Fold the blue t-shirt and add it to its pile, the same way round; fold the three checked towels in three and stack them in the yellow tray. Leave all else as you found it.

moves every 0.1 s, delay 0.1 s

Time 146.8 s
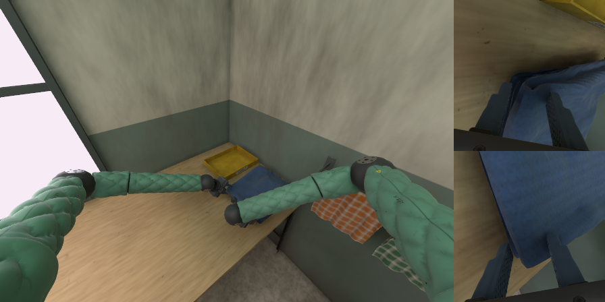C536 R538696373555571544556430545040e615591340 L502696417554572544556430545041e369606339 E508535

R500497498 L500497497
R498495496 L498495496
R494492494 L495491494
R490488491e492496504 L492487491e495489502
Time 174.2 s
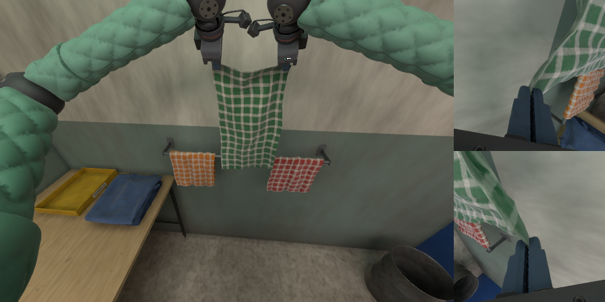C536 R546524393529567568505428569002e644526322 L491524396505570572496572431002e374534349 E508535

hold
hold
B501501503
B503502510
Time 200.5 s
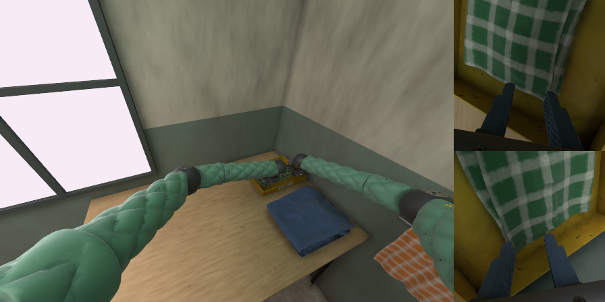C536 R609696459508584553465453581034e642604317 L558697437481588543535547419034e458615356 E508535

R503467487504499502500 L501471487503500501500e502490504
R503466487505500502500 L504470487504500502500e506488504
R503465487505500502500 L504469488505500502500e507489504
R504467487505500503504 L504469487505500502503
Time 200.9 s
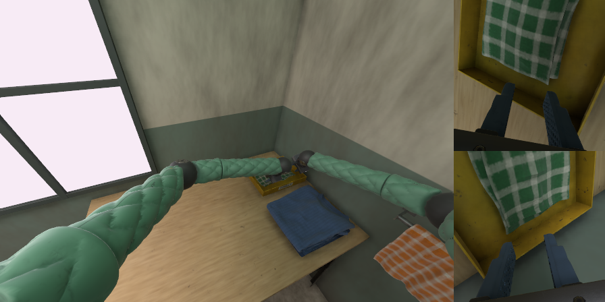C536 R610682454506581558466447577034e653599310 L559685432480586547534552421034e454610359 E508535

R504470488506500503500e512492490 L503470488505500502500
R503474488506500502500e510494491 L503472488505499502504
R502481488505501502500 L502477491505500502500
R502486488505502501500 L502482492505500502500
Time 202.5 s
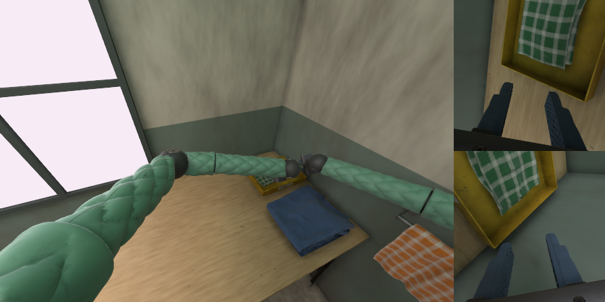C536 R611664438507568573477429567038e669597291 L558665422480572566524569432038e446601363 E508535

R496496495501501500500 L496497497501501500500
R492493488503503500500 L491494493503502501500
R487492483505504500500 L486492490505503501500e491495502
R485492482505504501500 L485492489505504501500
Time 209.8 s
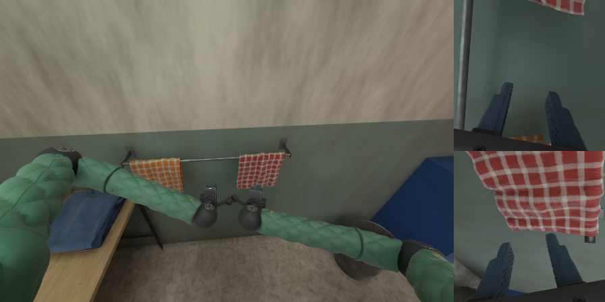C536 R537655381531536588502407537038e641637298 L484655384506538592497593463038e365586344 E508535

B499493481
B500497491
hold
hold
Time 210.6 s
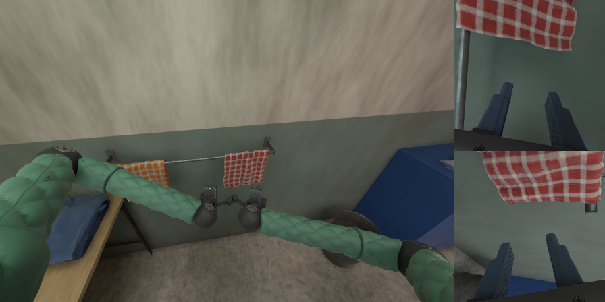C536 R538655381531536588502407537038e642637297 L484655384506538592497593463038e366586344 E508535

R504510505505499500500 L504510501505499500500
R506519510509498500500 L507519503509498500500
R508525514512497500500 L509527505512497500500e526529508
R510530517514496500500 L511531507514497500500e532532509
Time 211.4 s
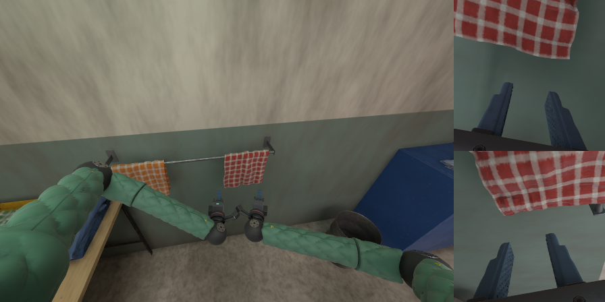C536 R542674392524509597501400509038e642641291 L490674390499509600499600491038e382606347 E508535

R508526520517496500500e486509504 L510528511517496500500e523551483
R509524521516496500500 L510525512517496500500e522551479
R508523521516496501500 L509525512516496500500e522551476
R508521521517496502500 L508524515517497501500e524549476
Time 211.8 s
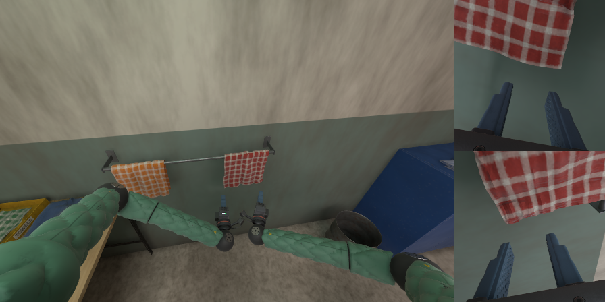C536 R546686401518484597501401484038e638645292 L494687395493483598498599516038e392628341 E508535

R508520521517496502500 L508522516517497502500e528546476
R508518522517496501500 L508520517517496502500e532542476
R507516522516496501500 L507518518516496502500e535539477
R507514521516497502500 L506517518515497502500e538534480
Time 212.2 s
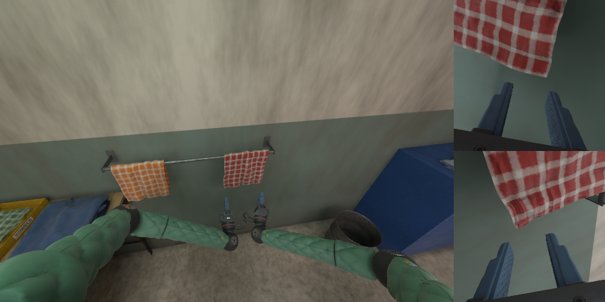C536 R550695411513461591506409460038e628649296 L498697402489459591495591540038e403647331 E508535

R505511517514497502500 L505513517514497502500e538526484
R503507512510498501500 L504508513510498501500e532519489
R502503508506499501500 L502504508506499501500e523513492
R501500503 L500501503e513507496
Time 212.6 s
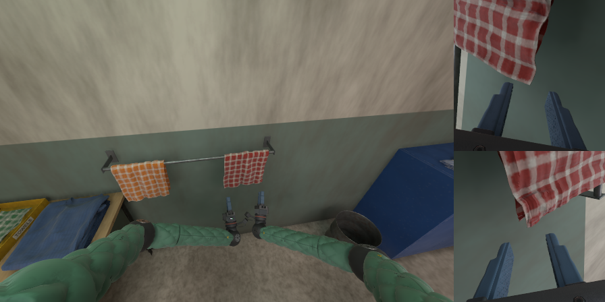C536 R552701419510443582510419442038e615653301 L500703409486442580490581558038e416658323 E508535

hold
L500498499500500500500
hold
hold
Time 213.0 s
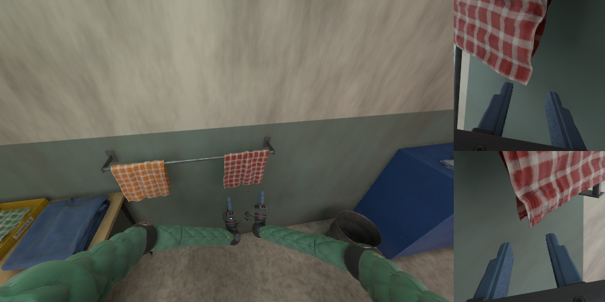C536 R552701420510442580511420441038e613654302 L500704410487440579489580559038e418659323 E508535

hold
R501499499 L500499500
L501499500
hold
hold
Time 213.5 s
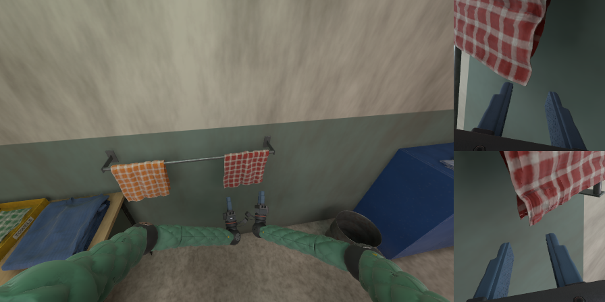C536 R553702420511442581511420441038e613654302 L501704410487440579489580559038e418660323 E508535

hold
R498492507 L497492507500499500497
R497486513 L495486515500499499496
R496482516500499499500 L495483519
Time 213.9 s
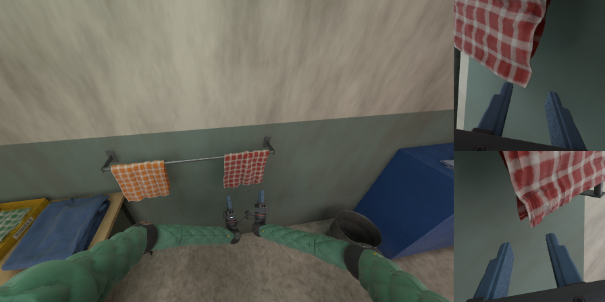C536 R552700422511442581511420441038e613653303 L500702412486440579489580559037e418659323 E508535

R496485514 L495485516500499500500
R498488509 L496489510
R499495502
L500498499
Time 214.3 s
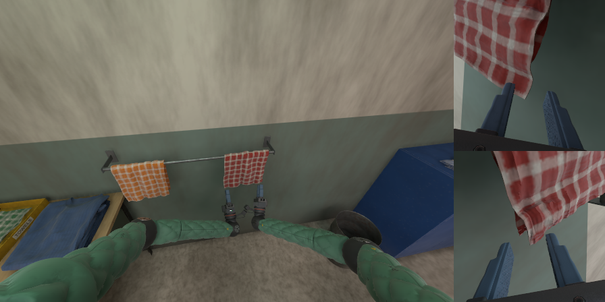C536 R551695427509442581511420441038e612651306 L498698418485440578489580559034e417656326 E508535

hold
L500498499
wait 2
L499498498
hold
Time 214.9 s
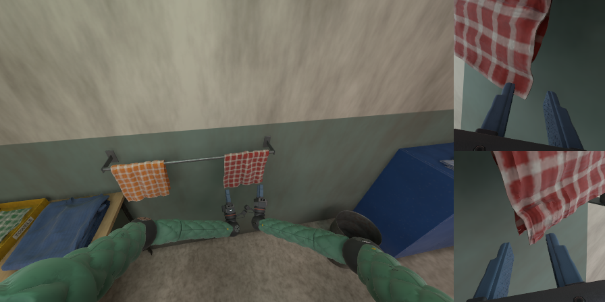C536 R551695427509442581511420441038e612651306 L498698418485440578489580559034e417656326 E508535

hold
hold
R499497500 L500497501
R499495502501500500497 L500495503
R498491505 L499492506
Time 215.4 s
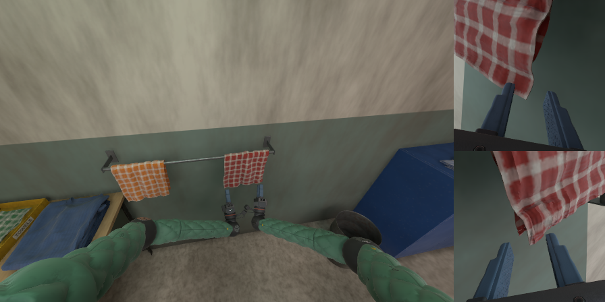C536 R551695427509442581511420441038e612651306 L498697418485440578489580559034e416656326 E508535

R498489507 L499489509
R498488508 L499487510
R498489508 L499488510
R498491506500499501500 L499491507
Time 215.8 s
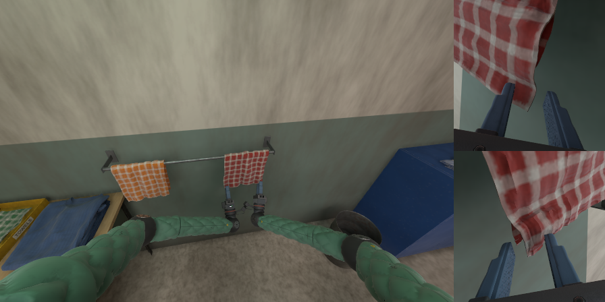C536 R550691430509441580511420440035e612649307 L498693422485440578489580559034e416655327 E508535

R499493503 L499493504
R499495501500500500500
L500498500
hold
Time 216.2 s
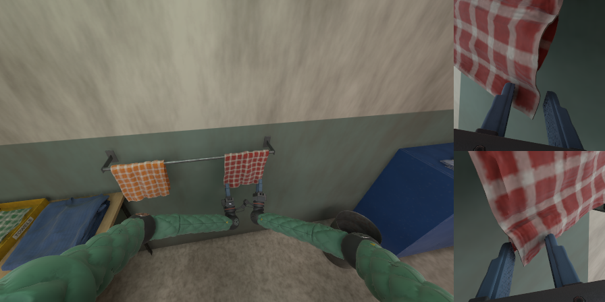C536 R550689432509441580511420441035e612648308 L498692424485440578489580559034e415653328 E508535

R500499499500500500488 L500498499500501500489
hold
hold
hold
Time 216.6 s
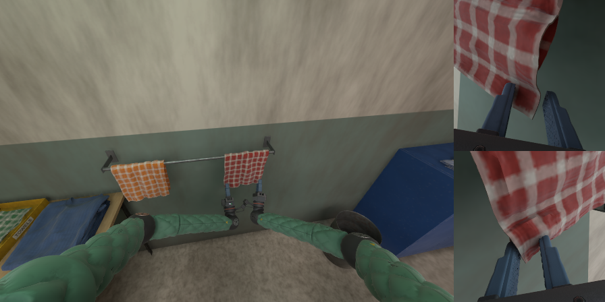C536 R550689432509441580511420441023e612648308 L498692424485440579489580559024e415653328 E508535

R500498498500500500490 L500499499500500500489
hold
R500498499500500500497
R500498499500500500494 L499498499501500500494
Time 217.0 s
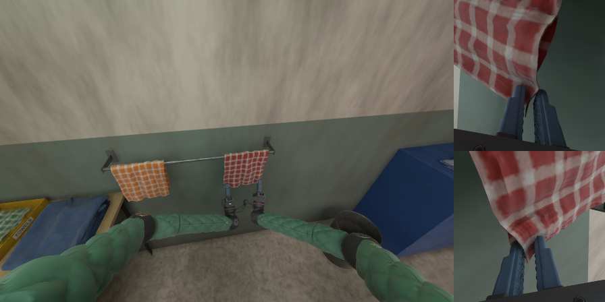C536 R550689432510441580511420441010e612648308 L498692424486440579489580559012e415653328 E508535

R500498499500500500495 L499498499501500500494
L500498499500500500495
hold
hold
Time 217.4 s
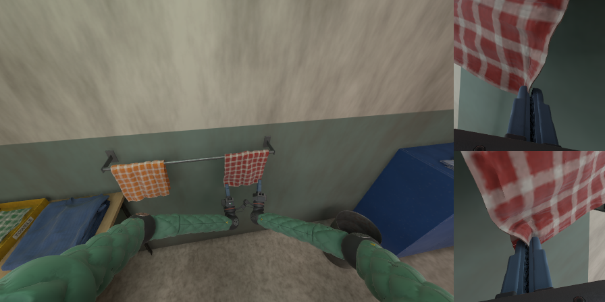C536 R550689432510442581512420441002e612648308 L498692424485440579489580559002e415653328 E508535

hold
hold
hold
hold
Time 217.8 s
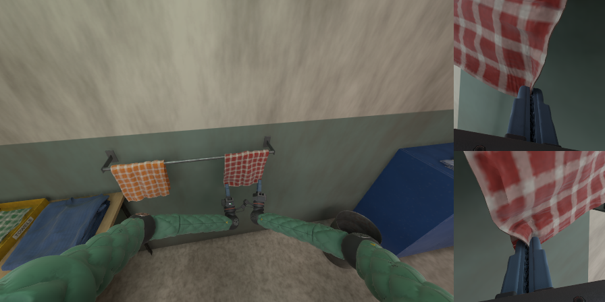C536 R550689432510442581512420441002e612648308 L498692424485440579489580559002e415653328 E508535

hold
hold
hold
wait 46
R500498494 L500498494e504500502
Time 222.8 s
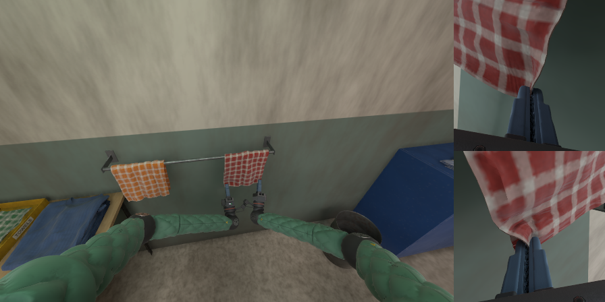C536 R550689432510442581512420441002e612648308 L498692424485440579489580559002e415653328 E508535

R501497487499500499500 L501498488499500500500
R502497479497501499500e513499493 L502496479497501500500
R503495472496502499500e518498489 L503494471496501499500
R504492464495502499500e525498483 L503491464495502499500
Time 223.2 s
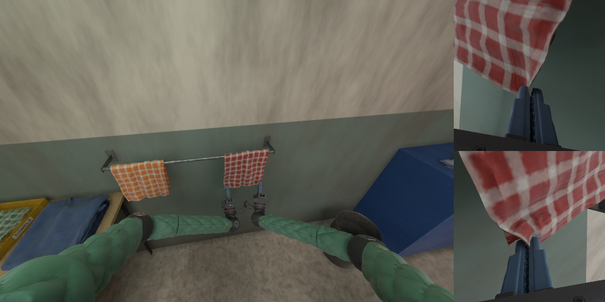C536 R550689427510443582511419443002e617648306 L498691420486442580490581557002e412653328 E508535

R505490458494502499500e530498479 L504488459494502499500
R504488458493502499500e529496479 L502484460493502499500
R503487461493502499500e527496480 L502482462493502499500
R503484466493502499500e524494483 L501481468493502499500
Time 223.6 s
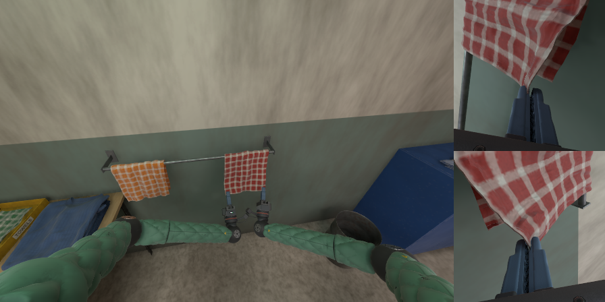C536 R552685411512451587508413450002e631646297 L500687404487450586493587549002e401653324 E508535

R503483468493502499500e523493484 L501480471493502499500
R502478469492503499500e522491485 L500474474492503499500
R501473469491503499500e522490486 L499469474491503500500
R500466471491503499500e522488487 L498463476490503500500
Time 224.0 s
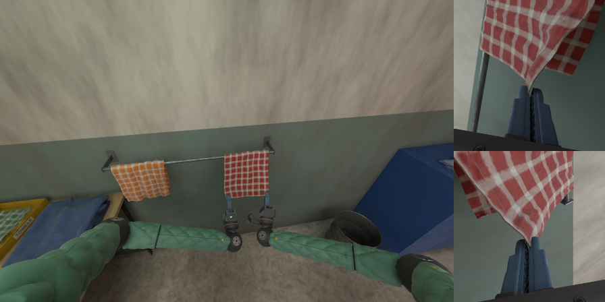C536 R554678398514462591505408461002e643643289 L501678392490461591495592539002e392651322 E508535

R500462473491503499500e520487490 L498460478490503499500
R500459476491503499500e518485493 L498457482490503499500
R499458481491503499500e515485496 L497457487491503499500
R498458487491503499500e511486500 L497457493491503499500
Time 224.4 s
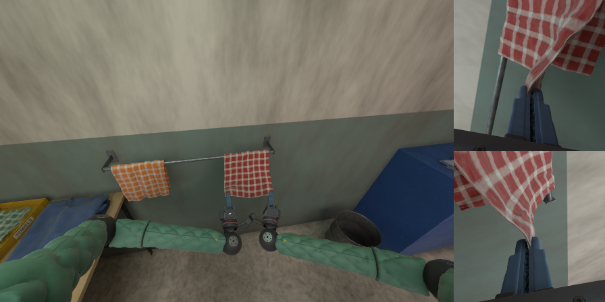C536 R554663387518475595502403474002e653636284 L500662383493476597498597524002e382645322 E508535

R498459492491502500500e509485504 L496458497490503499500
R497459495491502500500e507485507 L497459498490502500500
R498458496491502500500e505484509 L496459499491502500500
R498456496491502500500e504483512 L497457500491502500500
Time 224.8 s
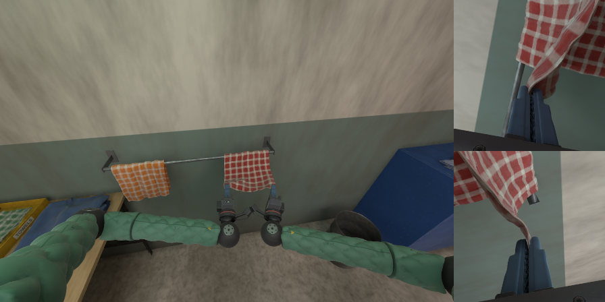C536 R554646383521489597500401488002e658630285 L499645381497490599499599510002e376638324 E508535

R497457496491502500500e503484513 L496457501491501500500
R497455497490502500500e501483516 L496456501490501500500
R497457498490502500500e499483517 L497458501490502500500
R497457498491502500500e498483518 L498458501491502500500
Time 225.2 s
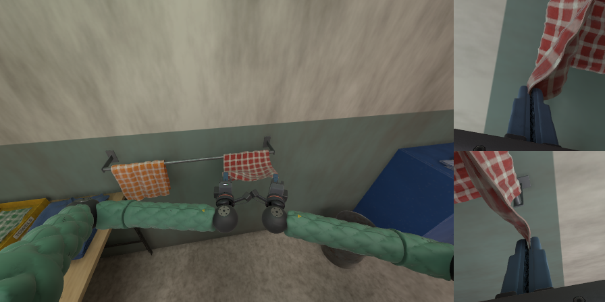C536 R553628381524503597500400503002e660623289 L498627382500504600500600496002e373629329 E508535

R498456498491502500500e497482520 L497456502491501500500
R498457499491502500500e496482521 L497458502491501500500
R498457501492501500500e494480521 L497459503492501500500
R497457503492501500500 L497459506492501500500
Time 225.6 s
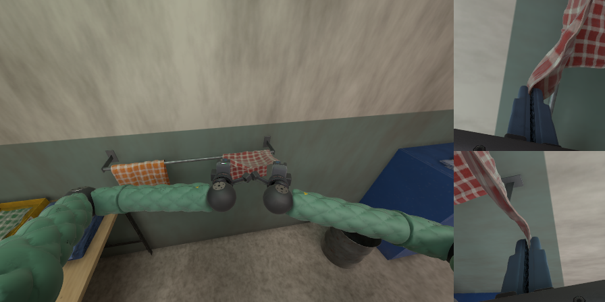C536 R552610381526517595500401517002e658615297 L497609383502518598499598482002e373621335 E508535

R497457505492501501500 L497457508492501501500
R497457507492501501500 L496458509492501501500e504475515
R497458508492501500500 L497459509492501500500e504474515
R496457508492501500500 L497458510492500500500
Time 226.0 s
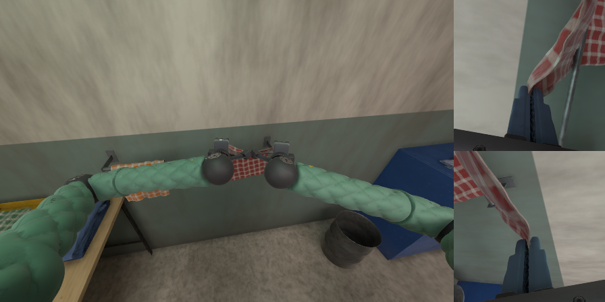C536 R551593383527528592501404529002e655606306 L496592386503530595498595470002e374611341 E508535

R497457509492501501500 L497458510492500500500
R497457509492501501500 L497458510493501500500
R497457509492501500500e486475523 L497458510493501500500
R497458508492501500500e486474522 L497458509492501501500
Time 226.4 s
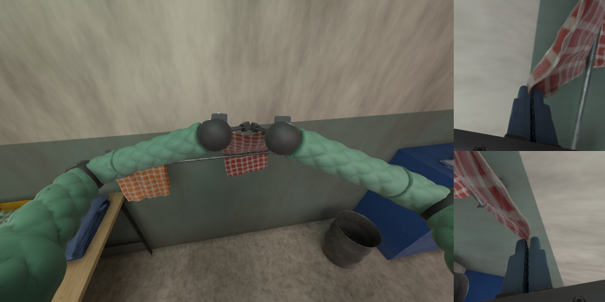C536 R550575387528539587502409541002e649597316 L494575391504541591498591459002e377600347 E508535

R498457507493501501500e485475520 L498457508492501501500
R498458507493500501500e489471517 L499459507493500500500
R499457507493500500500e496455514 L499458507493500500500e506465511
R499458507493500500500e501445509 L499459507493500501500e498450509
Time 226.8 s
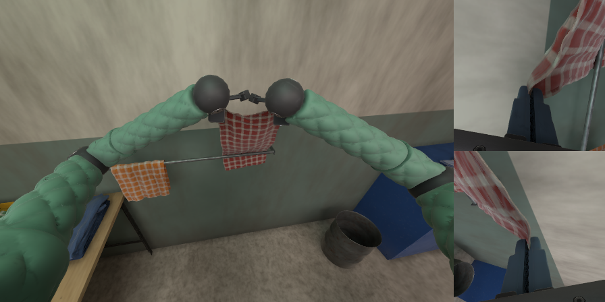C536 R549557391529549582503414551002e644584325 L493557395505551586497586449002e382590352 E508535

R499457506493500501500e502441505 L498457506493500501500e495442506
R498457506493500501500e501440501 L498457506493500500500e492441502
R498458506493500501500e499443500 L499459506493500500500e494444500
R499464506494500501500e498452498 L498464505494500500500e496453498
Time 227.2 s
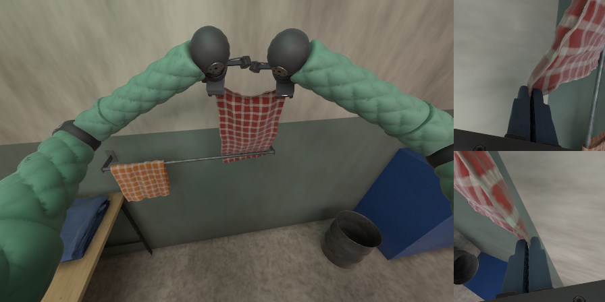C536 R548540395529558576503420560002e644558327 L493540398504560580496580440002e380565355 E508535

R499471505495500501500e498462497 L499471504495500500500e497463497
R500480503496500500500e498474497 L500480503496500500500e497475498
R500486501e498483498 L500486502e501483499
R500493500e499494500 L500492500e500494499
